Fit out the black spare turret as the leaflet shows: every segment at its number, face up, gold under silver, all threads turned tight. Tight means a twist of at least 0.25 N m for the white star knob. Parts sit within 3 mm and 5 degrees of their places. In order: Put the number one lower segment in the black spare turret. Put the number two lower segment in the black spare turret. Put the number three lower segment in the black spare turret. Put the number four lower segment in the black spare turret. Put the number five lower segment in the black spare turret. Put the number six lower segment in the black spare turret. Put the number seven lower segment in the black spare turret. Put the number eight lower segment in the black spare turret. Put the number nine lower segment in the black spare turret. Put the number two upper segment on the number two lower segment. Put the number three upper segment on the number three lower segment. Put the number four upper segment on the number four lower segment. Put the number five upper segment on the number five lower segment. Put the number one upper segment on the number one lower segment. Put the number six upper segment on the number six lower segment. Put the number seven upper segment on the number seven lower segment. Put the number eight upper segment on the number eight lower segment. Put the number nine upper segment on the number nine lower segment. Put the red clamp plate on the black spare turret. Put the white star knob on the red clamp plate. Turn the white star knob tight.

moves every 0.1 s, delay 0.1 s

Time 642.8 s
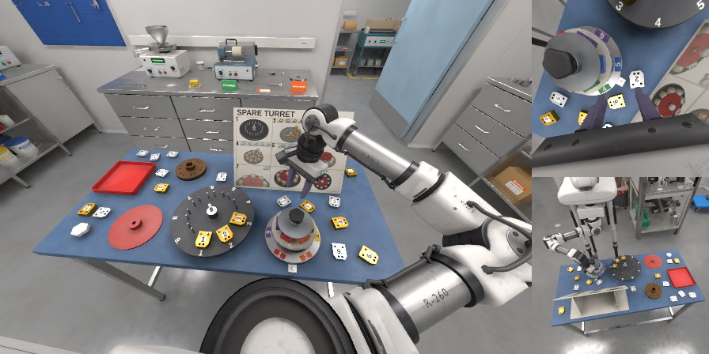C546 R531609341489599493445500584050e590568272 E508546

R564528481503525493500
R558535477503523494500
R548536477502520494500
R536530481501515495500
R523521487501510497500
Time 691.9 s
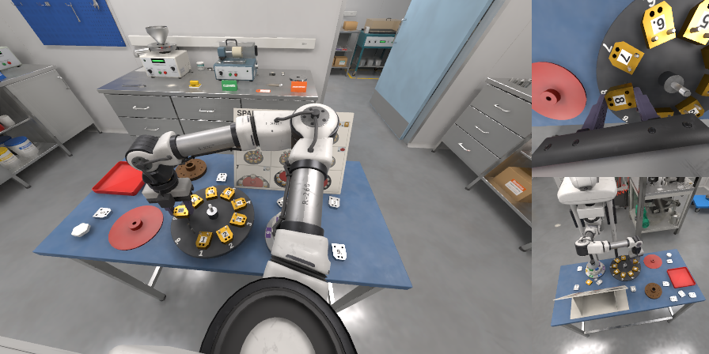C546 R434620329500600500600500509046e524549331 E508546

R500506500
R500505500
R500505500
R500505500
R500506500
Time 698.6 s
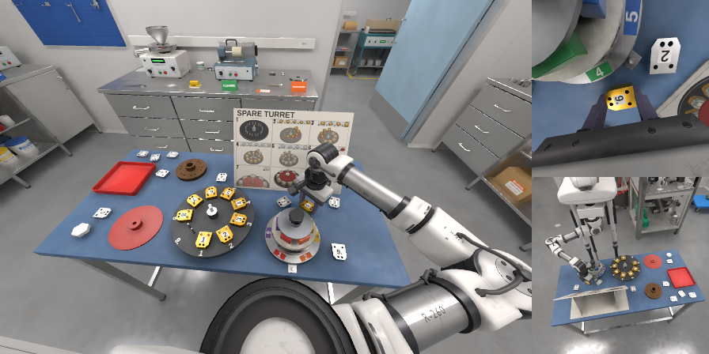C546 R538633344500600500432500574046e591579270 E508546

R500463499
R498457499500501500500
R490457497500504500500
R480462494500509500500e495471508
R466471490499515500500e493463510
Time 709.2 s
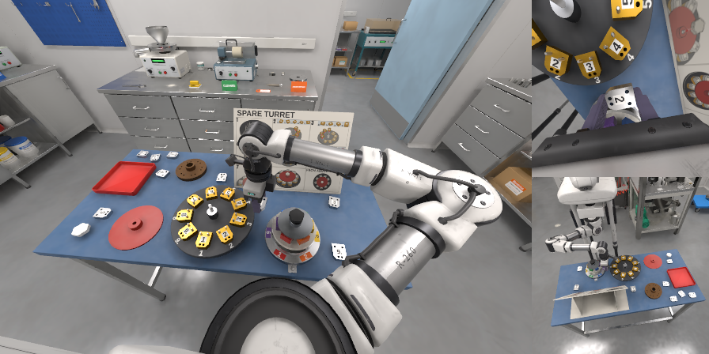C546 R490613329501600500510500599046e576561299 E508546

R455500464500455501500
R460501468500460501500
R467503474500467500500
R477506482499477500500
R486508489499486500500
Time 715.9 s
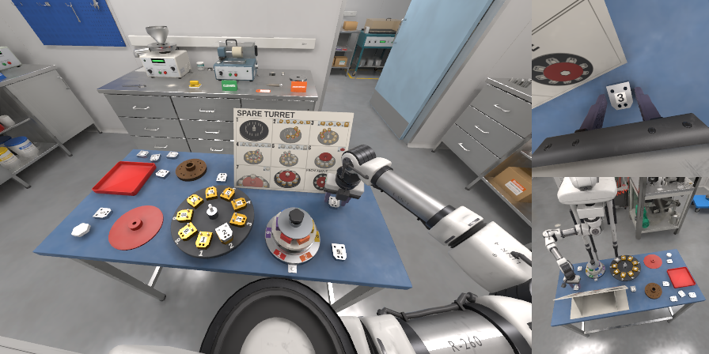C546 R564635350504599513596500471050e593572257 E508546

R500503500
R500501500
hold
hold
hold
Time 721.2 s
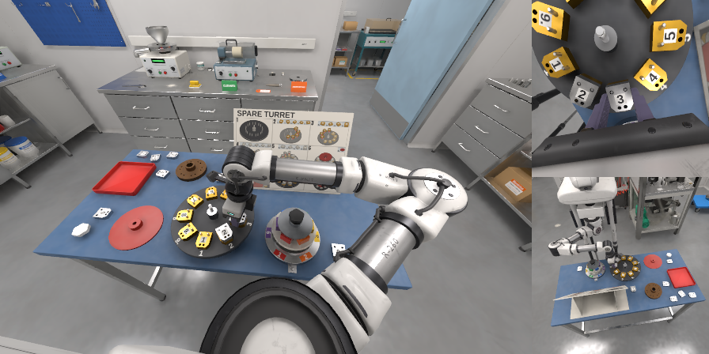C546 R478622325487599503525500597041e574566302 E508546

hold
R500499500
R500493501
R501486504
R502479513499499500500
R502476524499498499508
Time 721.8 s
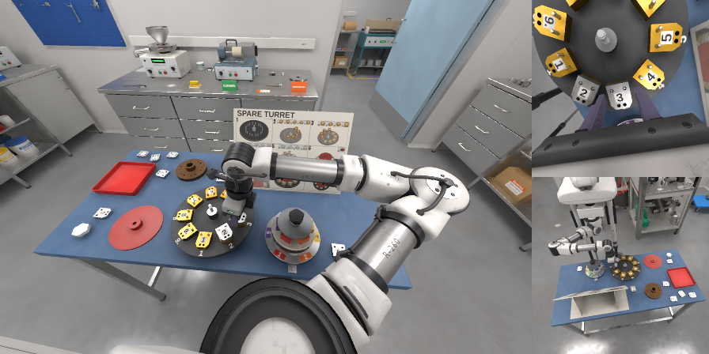C546 R479618326487599503525500597050e574564302 E508546

R491483535499497498500
R477493543500496497500
R461500543500495497500
R450501539500495497500
R445503537500495497500
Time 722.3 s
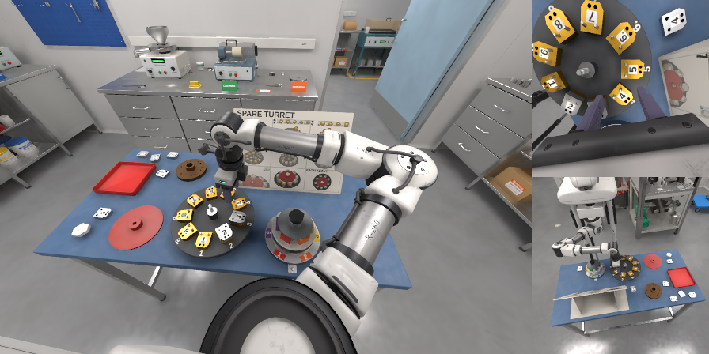C546 R467612346491600501518501598058e556560319 E508546

R448506539500495497500
R462515548500495497500
R480524556500495497500
R500532553501495497500
R514534544501496498500
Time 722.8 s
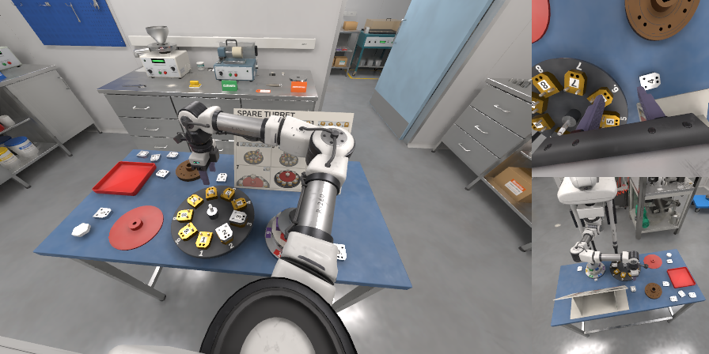C546 R448619370497600499509501600058e531563332 E508546

R517528530501497499500
R513518519
R507509509501499499500
hold
hold
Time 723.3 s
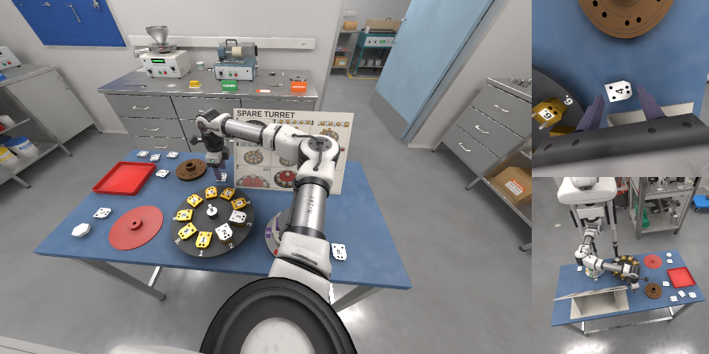C546 R454630382500600499505501600058e531568333 E508546

hold
R500505498
R499510497501500500500
R499514498
R499514499
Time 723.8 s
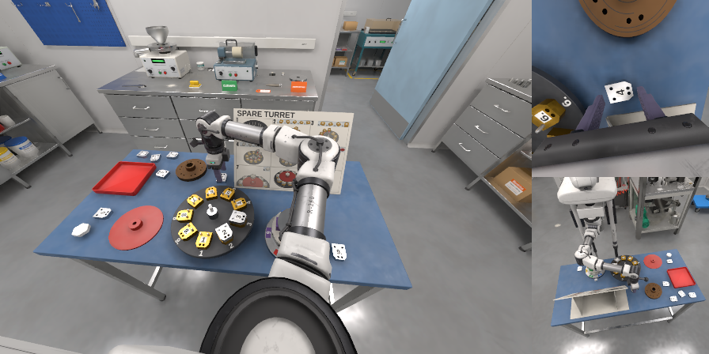C546 R454632381500600500505500600058e531569333 E508546

R500511499
R500506500500500500478
hold
hold
hold
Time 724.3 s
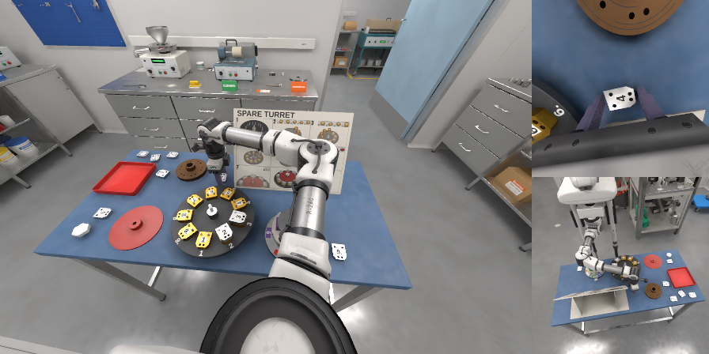C546 R454636381500600500505500600058e531571333 E508546

hold
hold
hold
hold
R500496500
R500491500
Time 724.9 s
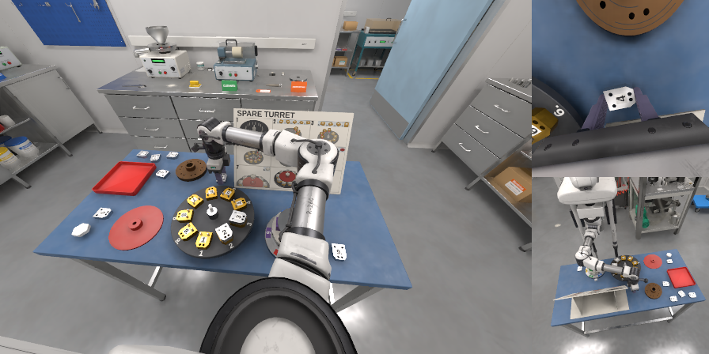C546 R454636381500600500505500600046e531571333 E508546

R500482500
R500473500
R500463500499500500500
R500456500
R500453500
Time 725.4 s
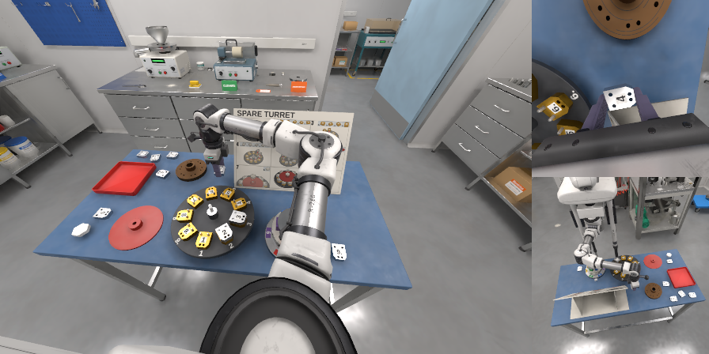C546 R454620381500600500505500600046e531563332 E508546

R500452499
R501454498500501500500
R503459495500504500500
R509468486500511499500e509486493
R515477474500519499500e521487488
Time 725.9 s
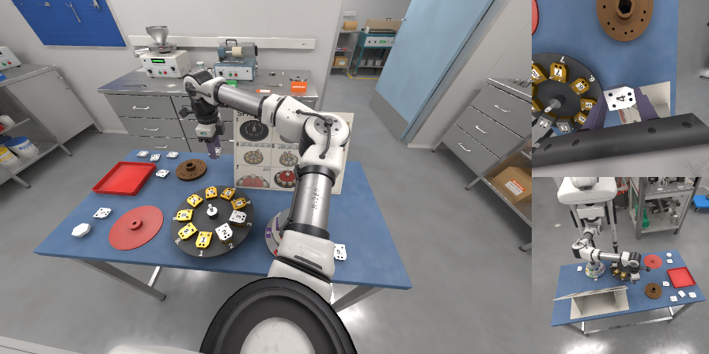C546 R455598378500600500513500599046e532552330 E508546

R522492462500529500500
R527507452499536500500
R530524447499540500500
R531535446499541500500
R528538451499538500500
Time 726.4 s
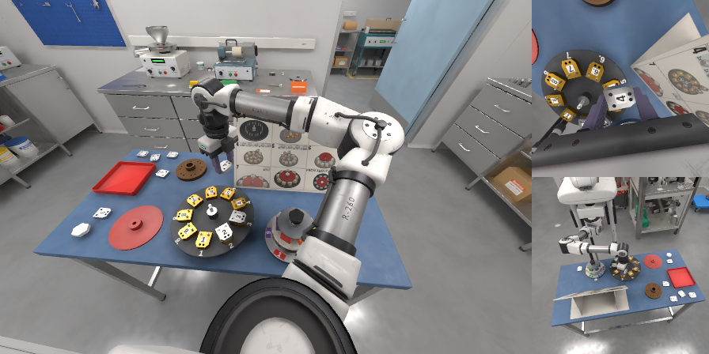C546 R468602357500600501564500577046e548548321 E508546

R523535458499531500500
R516527471499522500500
R509517482499513500500
R504508492499506500500
R501502497500502500500
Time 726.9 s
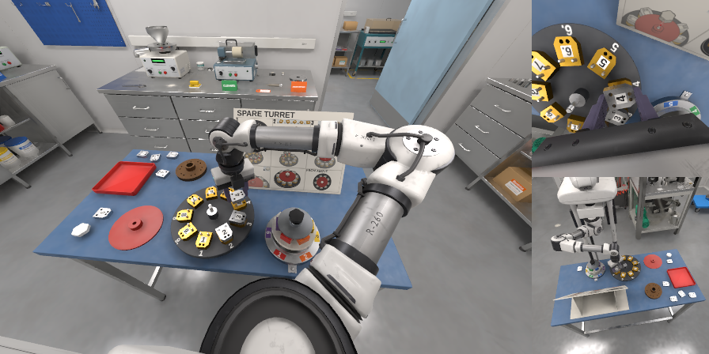C546 R477616340500600500590500543046e562549310 E508546

hold
hold
hold
R501502500
R501504500501501500500
R501505500
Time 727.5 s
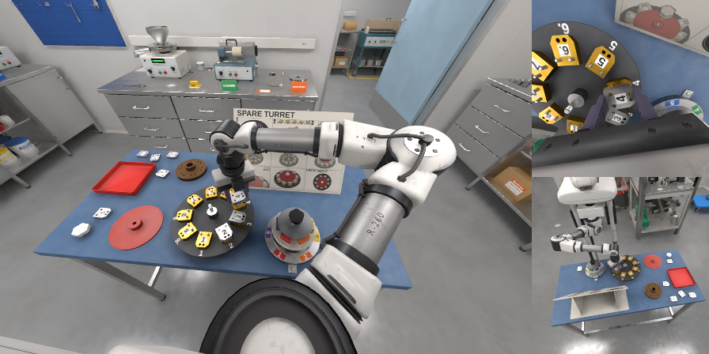C546 R477617340500600500591500542046e563549310 E508546

R500505500
R500506500
R500506500
R500505500
R500505500
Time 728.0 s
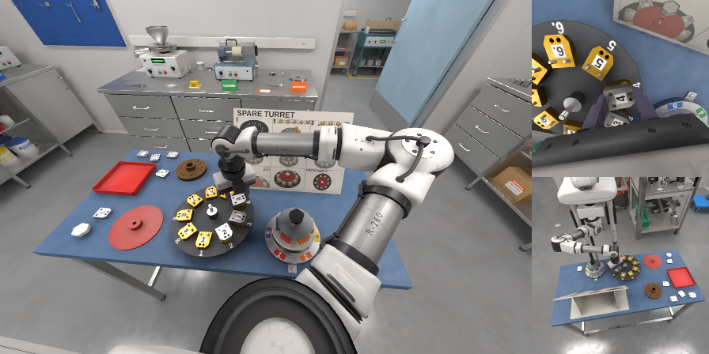C546 R477621340500600501591500542046e563550310 E508546

R500505500
R500505500
R500505500
hold
R500500500
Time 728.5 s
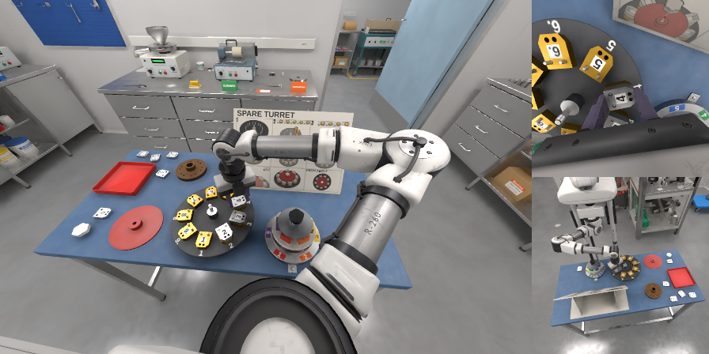C546 R477622340500600501591500542046e563551311 E508546

hold
hold
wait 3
R500500500500500500512
hold
hold
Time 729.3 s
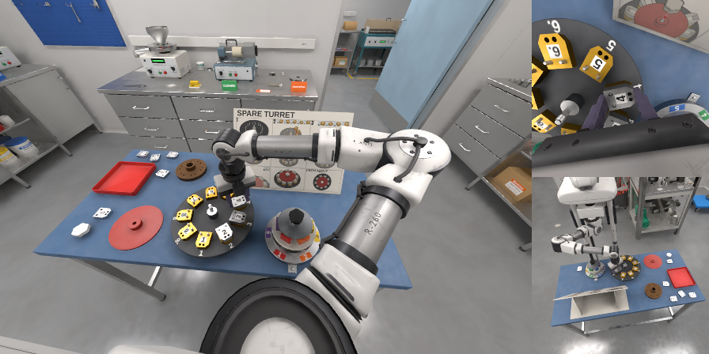C546 R477622340500600501591500542054e563551311 E508546

hold
hold
R500494500
R500487500
R496476500
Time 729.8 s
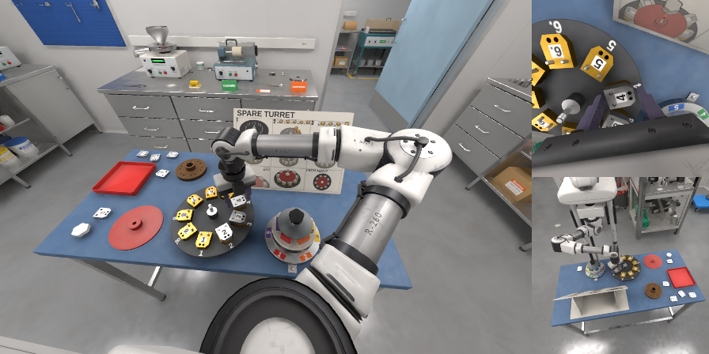C546 R477620340500600501591500542058e563550310 E508546

R489468500500501500500
R477473499500503500500e484497513
R465484499500505500500e475508525
R452494500499506500500
R442498500499508500500
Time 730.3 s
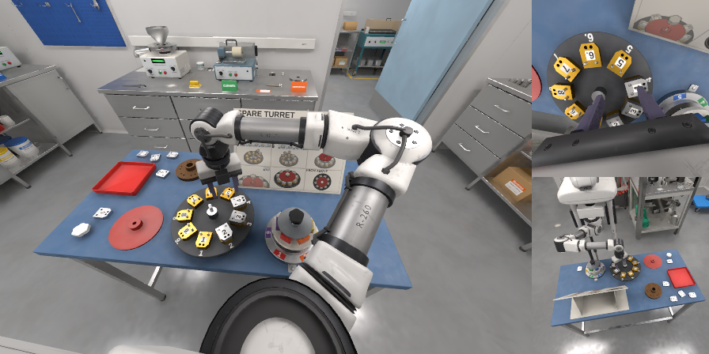C546 R463609340500600500593500536058e551548318 E508546

R436500499500509500500
R435500499500509500500
R434500500500508500500
R434500499500508500500
R434500499501509501500
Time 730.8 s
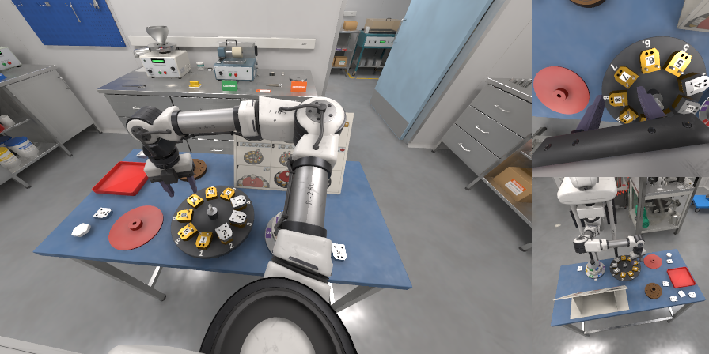C546 R428609339501600500598499521058e518545331 E508546

R434500500501509501500e437506508
R434500500500508501500
R434502500500508500500
R435506500500509500500
R434512499501509501500
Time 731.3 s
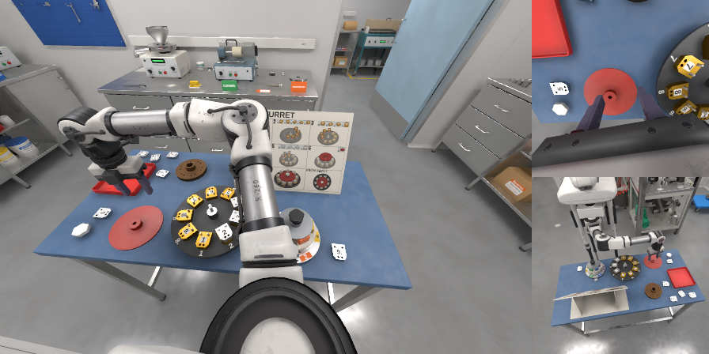C546 R393609339501600500600499505058e484549331 E508546

R435523500501509501500
R436533500501508500500
R442537501500507500500
R451536501500506501500
R466528501501505501500
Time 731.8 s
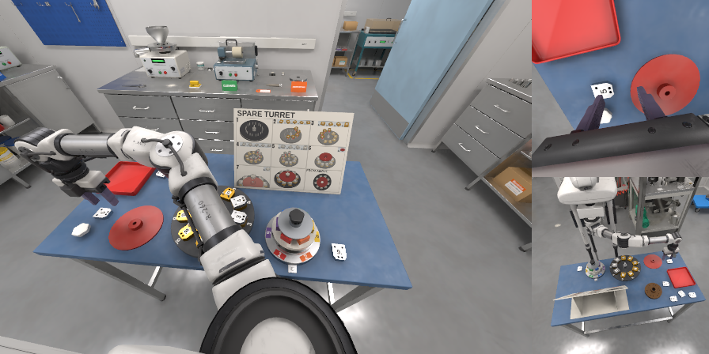C546 R362625338501600499600499491058e451563320 E508546

R479519501501503501500
R490510502
hold
hold
hold
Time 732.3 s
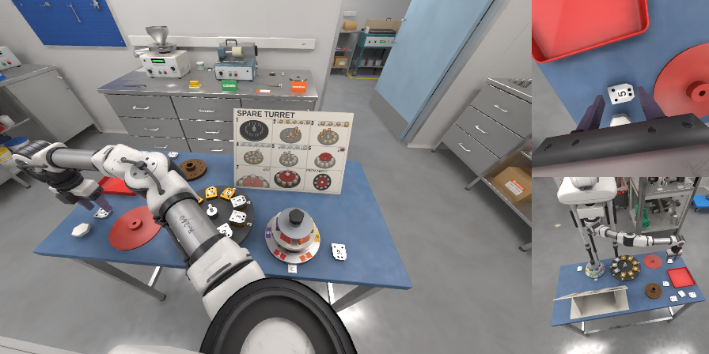C546 R356630338500600500599500489058e444567315 E508546

R500505498
R499510496
R499514497
R500513499
R500510500
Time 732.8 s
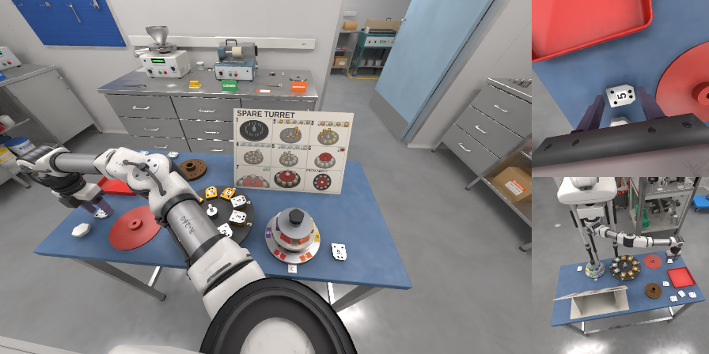C546 R356635337500600500599500489058e444569316 E508546

R500505500500500500478
hold
R500501500
hold
hold
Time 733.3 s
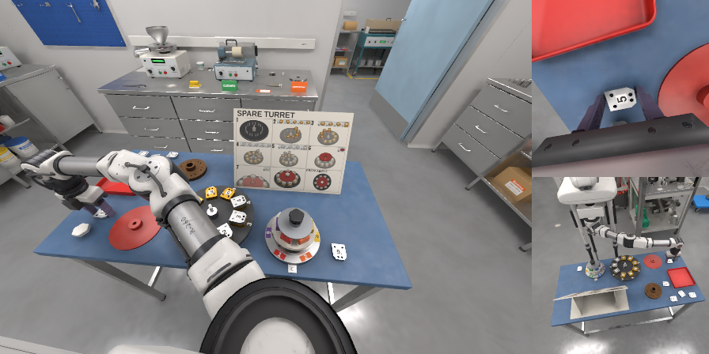C546 R356636337500600500599500489046e444570316 E508546

hold
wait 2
R500496500
R501491500
R506481500500498501500
R514473501500495501500
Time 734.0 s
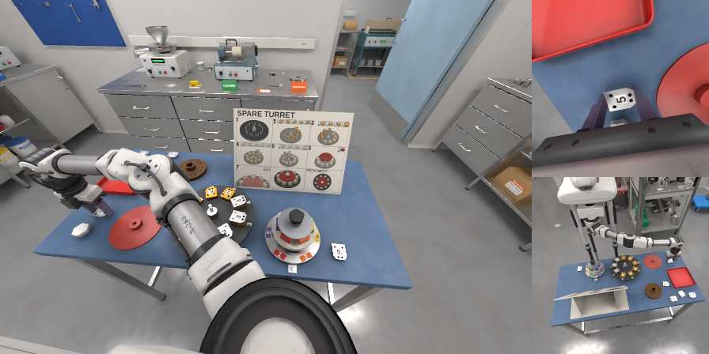C546 R357633337500600500599500490046e446568317 E508546

R527465504500491500500
R540462505500487500500
R553466507500483500500
R563474507500480500500
R567484508499478499500
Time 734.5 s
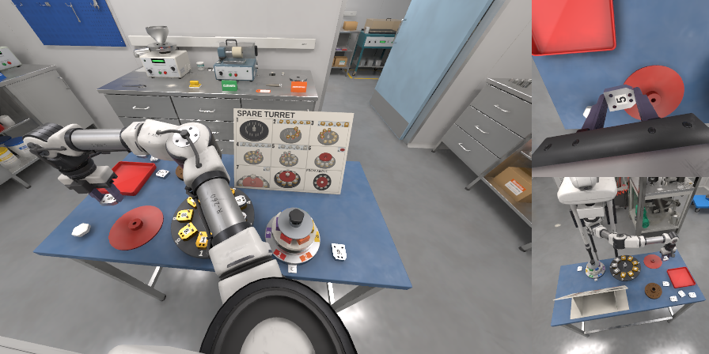C546 R379616340499600501599501515046e471554329 E508546

R567492508499478499500
R567497508500478499500
R568499508500478500500
R568500508499478500500
R568500508499478500500
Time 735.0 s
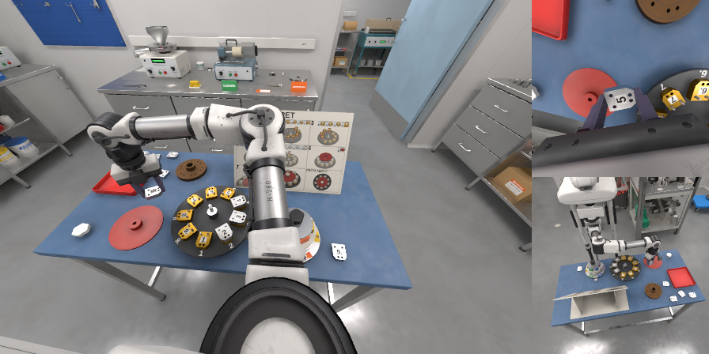C546 R415614344499600501585501553046e506551334 E508546

R567500508500478499500
R567500509500478499500
R567500509500478500500
R565500508500478500500
R558501507500481500500
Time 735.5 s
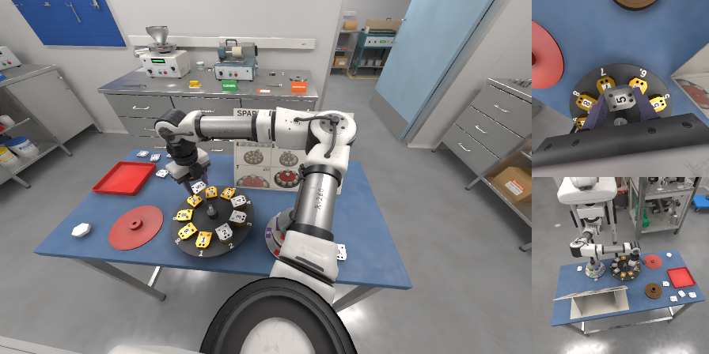C546 R450614349499600501558500582046e539552327 E508546

R547503506500484500500
R533507504500489499500
R520508503500493499500
R509506501
R503502500
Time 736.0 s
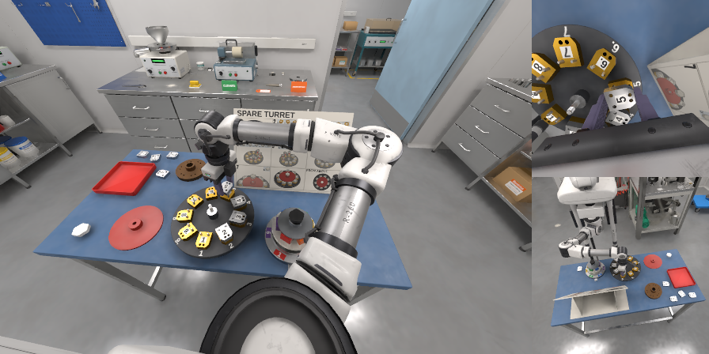C546 R466617351500600501542500591046e552556320 E508546

hold
hold
R500500501
R500502501
R499504501499500499500
R499505501
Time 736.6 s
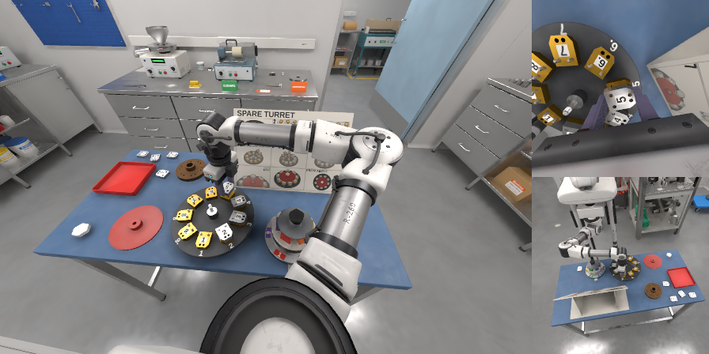C546 R466618351500600501542500591046e552556320 E508546

R499505500
R500505500
R500505500
R500506500
R500506500
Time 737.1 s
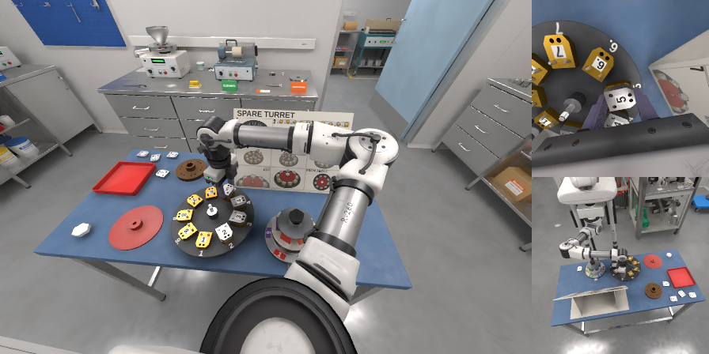C546 R466621351501600500542500591046e551557322 E508546

R500505500e501506501
R500505500
hold
R500500500500500500500
hold
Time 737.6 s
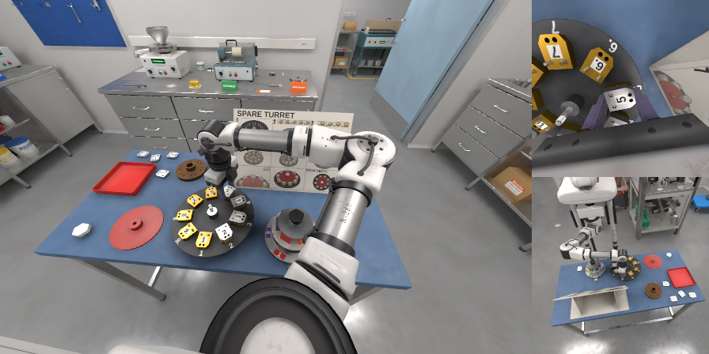C546 R466623351501600500542499591046e552559322 E508546

hold
hold
hold
hold
R500500500500500500512
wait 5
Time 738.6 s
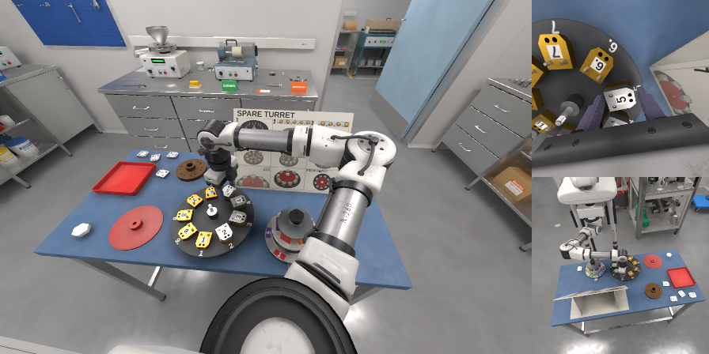C546 R466623351501600500542499591058e552559322 E508546

hold
R500494500
R500485500499500500500
R500473500
R500464500500500501500
R500470500
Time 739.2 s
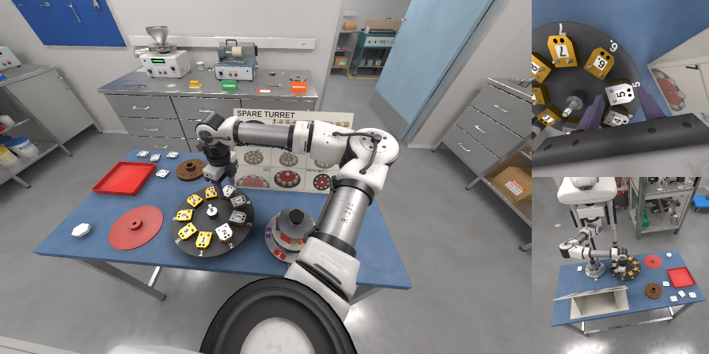C546 R466614351501600500542500591058e552554320 E508546

R500483501
R500494501
hold
hold
hold
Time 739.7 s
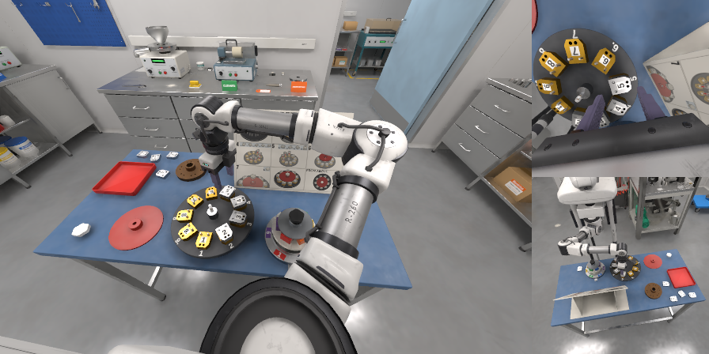C546 R466608351500600500542500591058e551552320 E508546

B500501500
B500505500
B499509500
B499513500
B498517500
B498522500
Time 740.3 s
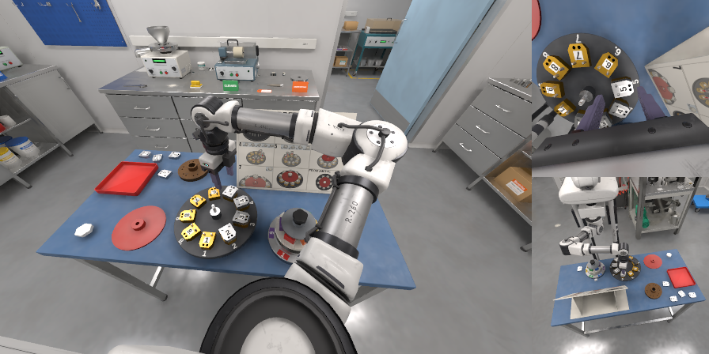C546 R466608351500600500542500591058e550552320 E508546

B498526500
B498529500
R500500500 B497532500
B497535499
B496537499
